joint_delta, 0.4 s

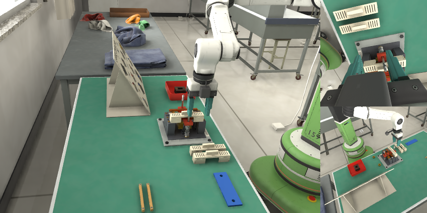R joints 45 88 -114 105 81 -67 -6, 847 -19 145, 0 0 -100, 93 -37 0, 54. Torso joints 529. Base. Camera 1410 636 639, -46 -74 -49, -86 50 4

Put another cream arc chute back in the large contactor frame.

R404451486455464508571500 T493 B500500500
